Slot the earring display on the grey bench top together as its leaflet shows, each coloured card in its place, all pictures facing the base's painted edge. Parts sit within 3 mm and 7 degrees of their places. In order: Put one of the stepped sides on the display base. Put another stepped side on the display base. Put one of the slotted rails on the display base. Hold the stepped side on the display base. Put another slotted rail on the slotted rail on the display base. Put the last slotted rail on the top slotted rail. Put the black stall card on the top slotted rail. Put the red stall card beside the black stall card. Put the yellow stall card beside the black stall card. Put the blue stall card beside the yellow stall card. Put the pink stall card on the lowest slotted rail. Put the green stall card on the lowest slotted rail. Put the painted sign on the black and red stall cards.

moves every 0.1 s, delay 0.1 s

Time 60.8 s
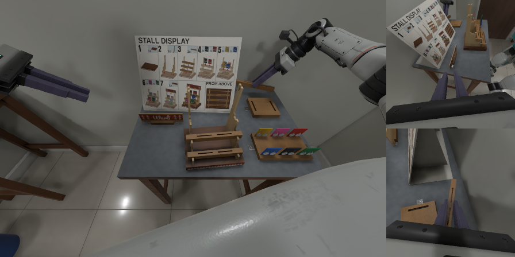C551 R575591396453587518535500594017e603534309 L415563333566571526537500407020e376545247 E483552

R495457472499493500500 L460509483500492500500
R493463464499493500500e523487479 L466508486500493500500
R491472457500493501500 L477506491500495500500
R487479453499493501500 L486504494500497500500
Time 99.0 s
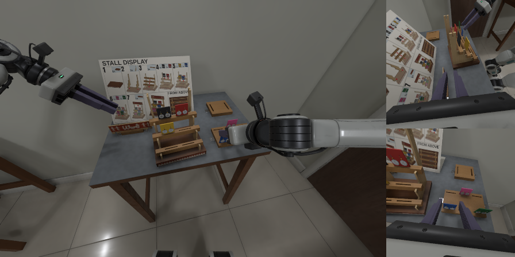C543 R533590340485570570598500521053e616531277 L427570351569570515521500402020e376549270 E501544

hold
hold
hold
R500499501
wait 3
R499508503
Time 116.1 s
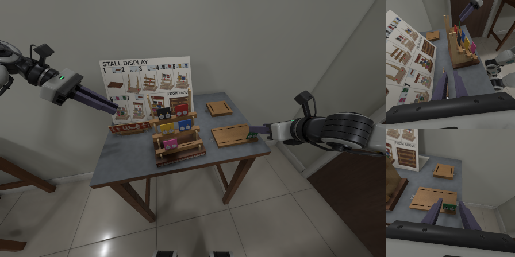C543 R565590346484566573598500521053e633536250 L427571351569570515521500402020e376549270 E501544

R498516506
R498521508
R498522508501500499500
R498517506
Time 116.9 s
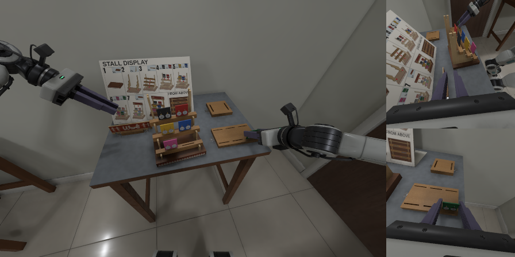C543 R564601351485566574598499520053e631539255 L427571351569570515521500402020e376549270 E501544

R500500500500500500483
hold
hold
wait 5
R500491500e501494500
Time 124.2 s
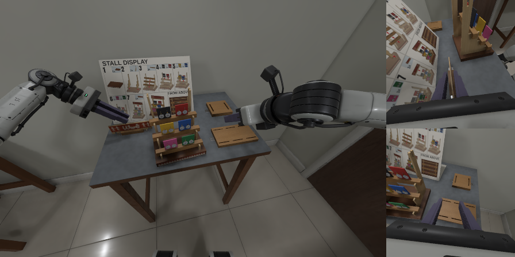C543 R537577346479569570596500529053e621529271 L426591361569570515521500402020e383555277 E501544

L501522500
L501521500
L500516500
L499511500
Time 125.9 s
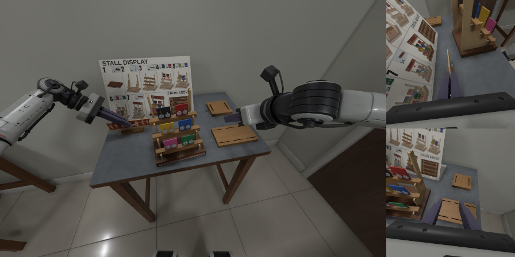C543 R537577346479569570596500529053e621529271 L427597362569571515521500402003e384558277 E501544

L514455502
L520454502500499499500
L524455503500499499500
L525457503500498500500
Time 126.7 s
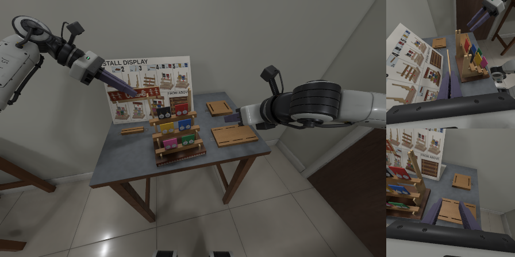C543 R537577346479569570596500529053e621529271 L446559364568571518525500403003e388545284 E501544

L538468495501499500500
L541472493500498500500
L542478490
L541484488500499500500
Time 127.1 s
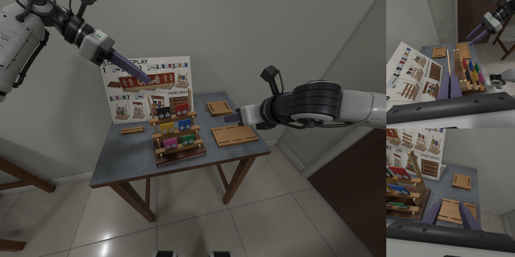C543 R537577346479569570596500529053e621529271 L463546361568571520528500404003e393539289 E501544

L536494489500499499500
L528503492501499499500
L516510496
L507511498
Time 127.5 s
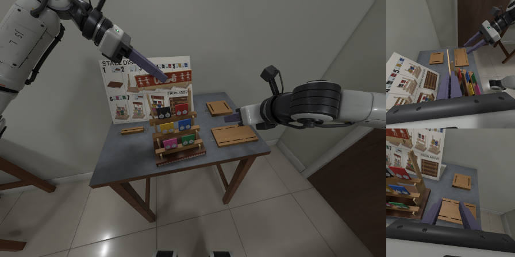C543 R537577346479569570596500529053e621529271 L478545357567571521529501404003e396539291 E501544

L502507499
hold
hold
L499503501499499500500
L499505501
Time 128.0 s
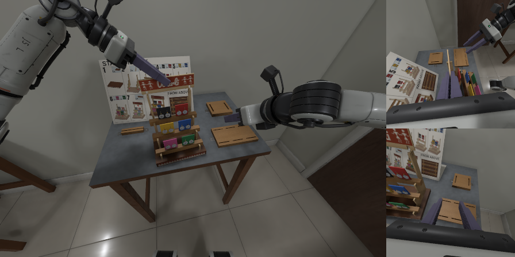C543 R537577346479569570596500529053e621529271 L478547356568571521529500404003e396541291 E501544

L500507501
L500508500
L500508500
L500506500
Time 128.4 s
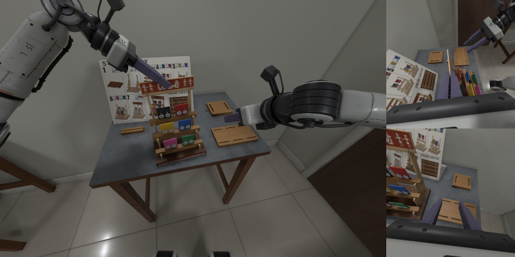C543 R537577346479569570596500529053e621529271 L478550357567571521530500405003e395542290 E501544

L500504500
hold
hold
hold
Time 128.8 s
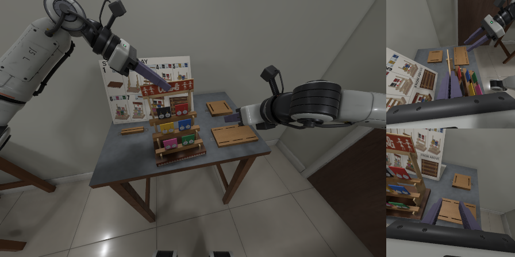C543 R537577346479569570596500529053e621529271 L478551357568571521530500405003e395543290 E501544

L500501500
L500502500
L500504500
L500504500
hold
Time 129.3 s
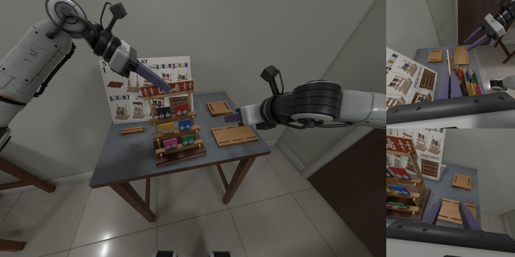C543 R537577346479569570596500529053e621529271 L478553357567571521530500405003e395543290 E501544

hold
hold
L500502500
L500504500
L500505500
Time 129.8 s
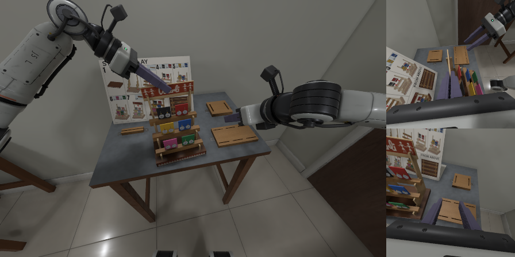C543 R537577346479569570596500529053e621529271 L478554357567571521530500405003e395544290 E501544

L500503500500500500515
L500502500
hold
hold
hold
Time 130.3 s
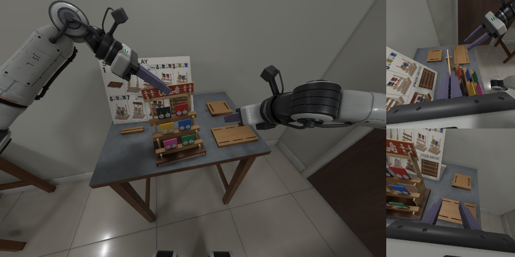C543 R537577346479569570596500529053e621529271 L478554357567571521530500405003e394544290 E501544

hold
hold
hold
L500490500
L498480499
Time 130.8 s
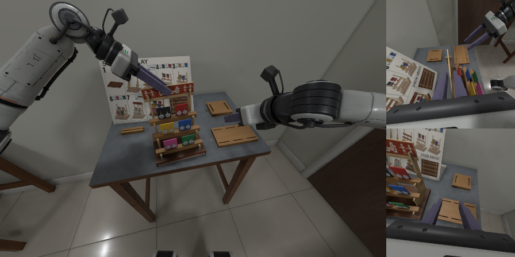C543 R537577346479569570596500529053e621529271 L478555357567571521530500405018e394545290 E501544

L491473496
L482473492
L470478488
L461487483
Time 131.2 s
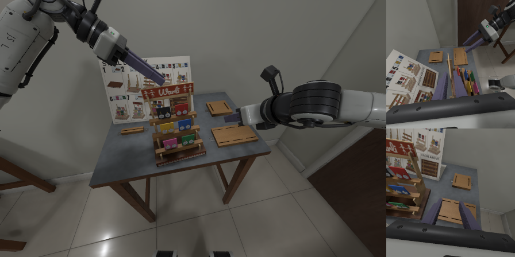C543 R537577346479569570596500529053e621529271 L472543354567571521530500405018e394540289 E501544

L457494479
L457499476
L457503476
L458506477
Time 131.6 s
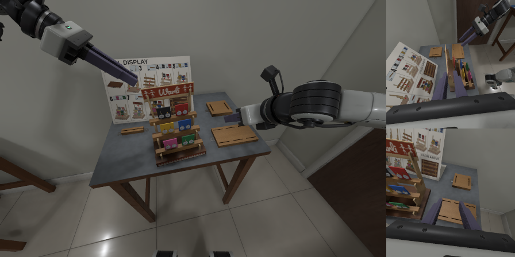C543 R537577346479569570596500529053e621529271 L454541345567571522531500405018e382540280 E501544

L463508480
L469507483
L478505488
L486503493
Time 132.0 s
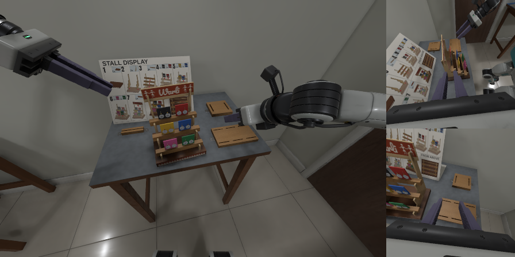C543 R537577346479569570596500529053e621529271 L438544337568570522531500405018e373542267 E501544

L493502497
hold
L500500500500500501500
hold
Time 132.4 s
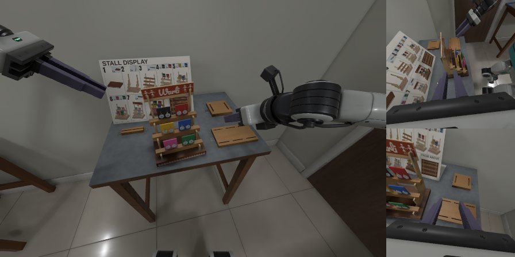C543 R537577346479569570596500529053e621529271 L436545335567571521530500405018e371542264 E501544

hold
hold
hold
hold
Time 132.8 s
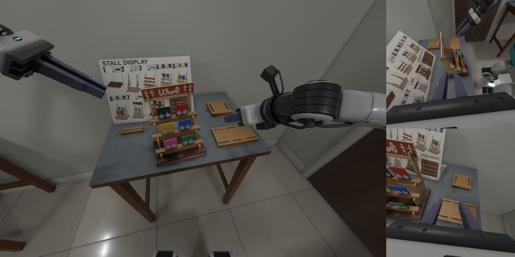C543 R537577346479569570596500529053e621529271 L436544335567571521530500405018e371542264 E501544

hold
hold
hold
hold
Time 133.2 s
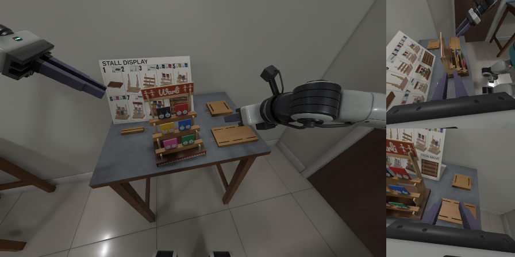C543 R537577346479569570596500529053e621529271 L436544335567571521530500405018e371542264 E501544

done
